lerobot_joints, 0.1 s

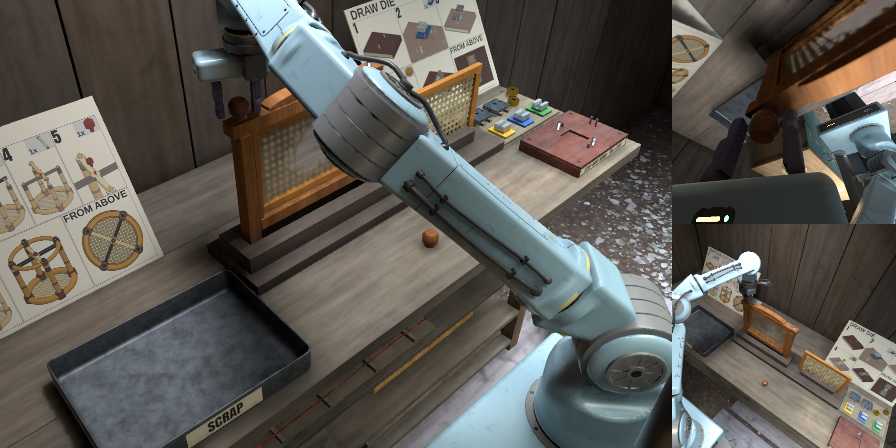R joints -43 50 -77 62 8 122 143, 629 127 310, 0 2 -100, -38 -92 -1, 43. Torso joints 470. Base. Camera -98 618 779, 58 -52 -63, -67 -74 0
{"j1.pos": -43.2, "j2.pos": 50.4, "j3.pos": -76.6, "j4.pos": 62.3, "j5.pos": 8.0, "j6.pos": 121.9, "j7.pos": 143.2, "grip.pos": 59, "t1.pos": 470.0, "forward.pos": 0.0, "left.pos": 0.0, "turn_left.pos": 0.0}

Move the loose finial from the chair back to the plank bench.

{"j1.pos": -45.1, "j2.pos": 53.5, "j3.pos": -83.9, "j4.pos": 63.3, "j5.pos": 10.8, "j6.pos": 126.3, "j7.pos": 156.9, "grip.pos": 59, "t1.pos": 469.4, "forward.pos": -0.1, "left.pos": -0.1, "turn_left.pos": 0.0}
